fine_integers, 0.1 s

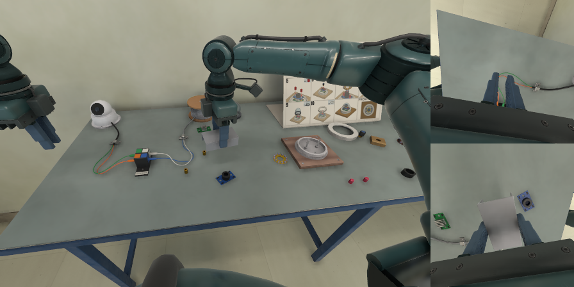R 483 -126 101, -1 -1 -100, -100 -5 1, 52. L 530 291 129, -1 1 -100, 99 -11 -1, 14. Base. Head -14 40. Camera 112 -21 399, 74 -19 -64, -24 -97 0
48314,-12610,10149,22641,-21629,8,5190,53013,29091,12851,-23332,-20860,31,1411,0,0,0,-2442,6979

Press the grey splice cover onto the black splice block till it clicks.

49451,-6721,10249,22277,-22233,175,4200,53002,29097,12867,-23336,-20864,40,1411,-1,3,0,-2412,6955
